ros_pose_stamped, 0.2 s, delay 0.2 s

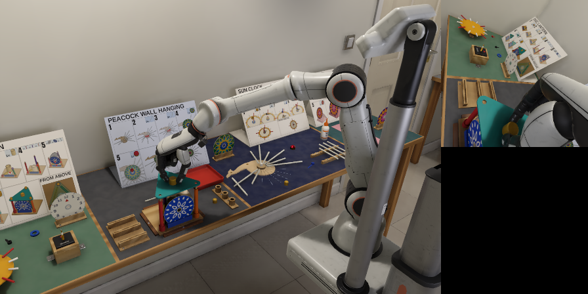R 544 416 184, 2 2 -100, 65 76 2, 10, tips 22 44 176, 22 86 178, 9 64 89, -15 61 80, -31 59 72. Base. Camera -470 898 923, 73 -49 -48, -55 -84 2
pose: {position: {x: 0.5439, y: 0.4156, z: 0.1839}, orientation: {x: 0.345, y: 0.939, z: 0.011, w: 0.006}}
gripper: {position: 0.0102}
thumb: {thumb_x: 0.0218, thumb_y: 0.0438, thumb_z: 0.1761}
index: {index_x: 0.0219, index_y: 0.0863, index_z: 0.1782}
middle: {middle_x: 0.0093, middle_y: 0.0643, middle_z: 0.0889}
ring: {ring_x: -0.0147, ring_y: 0.0609, ring_z: 0.0797}
little: {little_x: -0.0311, little_y: 0.0593, little_z: 0.0725}
base: {forward: 0.0000, left: 0.0000, turn_left: 0.000}

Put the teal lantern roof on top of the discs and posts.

pose: {position: {x: 0.5442, y: 0.4154, z: 0.1774}, orientation: {x: 0.349, y: 0.937, z: 0.011, w: 0.005}}
gripper: {position: 0.0000}
thumb: {thumb_x: 0.0241, thumb_y: 0.0607, thumb_z: 0.1711}
index: {index_x: 0.0243, index_y: 0.0695, index_z: 0.1729}
middle: {middle_x: 0.0092, middle_y: 0.0642, middle_z: 0.0887}
ring: {ring_x: -0.0143, ring_y: 0.0608, ring_z: 0.0788}
little: {little_x: -0.0302, little_y: 0.0589, little_z: 0.0728}
base: {forward: 0.0000, left: 0.0001, turn_left: 0.000}
